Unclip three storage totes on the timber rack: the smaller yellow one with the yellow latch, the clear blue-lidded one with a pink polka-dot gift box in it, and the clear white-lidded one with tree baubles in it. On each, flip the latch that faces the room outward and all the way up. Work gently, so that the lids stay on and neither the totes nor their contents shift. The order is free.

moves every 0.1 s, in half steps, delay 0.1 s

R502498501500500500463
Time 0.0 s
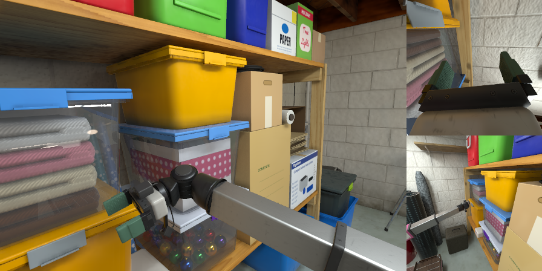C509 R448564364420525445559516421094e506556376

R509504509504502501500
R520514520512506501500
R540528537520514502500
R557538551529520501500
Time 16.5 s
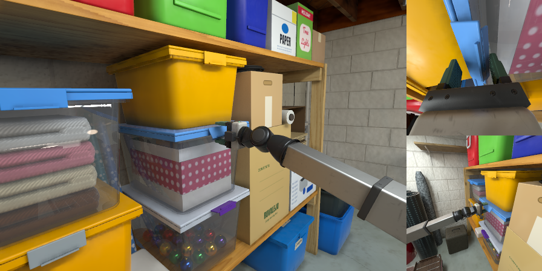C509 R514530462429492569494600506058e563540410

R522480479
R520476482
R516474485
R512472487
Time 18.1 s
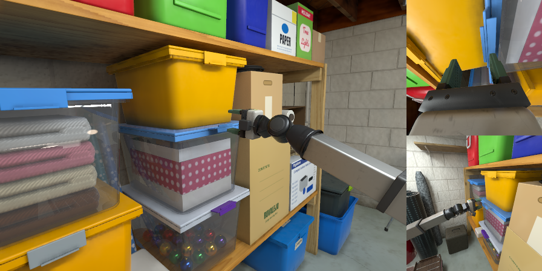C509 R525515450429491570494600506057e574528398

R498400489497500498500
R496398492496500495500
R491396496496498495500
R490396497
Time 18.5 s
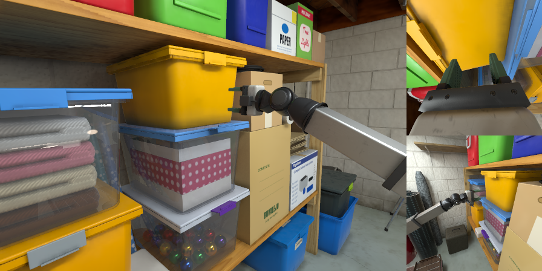C509 R525498448429494570496600504057e573513397

R486398499497500498500
R484398501497500498500
R482398504497500498500
R481404509497500498500
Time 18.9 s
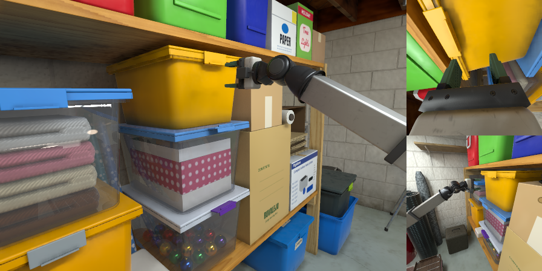C509 R522475449428498569498600501057e570488398

R483424507498500496500
R487448508
R492474504
R498490503
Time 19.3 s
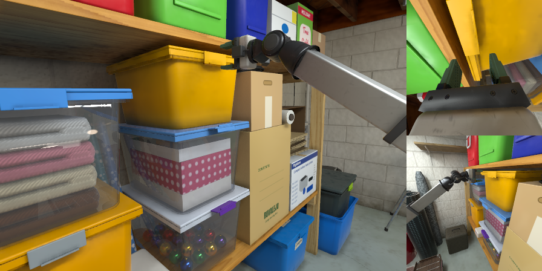C509 R519463450428500569500600500057e567476400

hold
hold
hold
R492506524500500500463
R486512547
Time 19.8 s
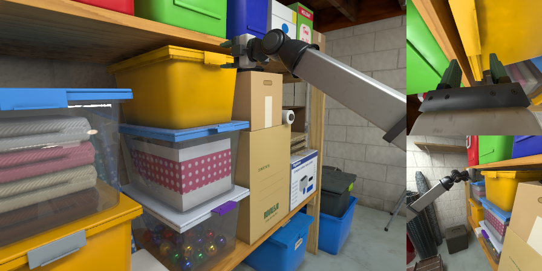C509 R519463450428500569500600500057e567477400

R476516564
R470512562
R470508548
R479502529
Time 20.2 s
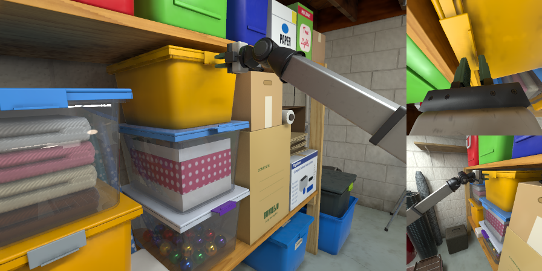C509 R514467462428500569500600500020e562479410

R489498512
hold
hold
R500498500500500500480
hold
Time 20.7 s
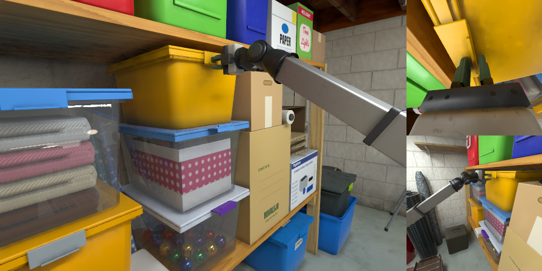C509 R512467464428500569500600500020e560479414

hold
hold
R504498498494500495500
R507498493482500484500
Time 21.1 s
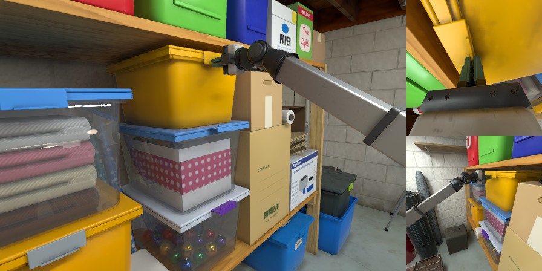C509 R512467464428500569500600500004e560478413

R510496490472500474500
R510494490468500469500
R513494489468500469500
R513492489468500469500
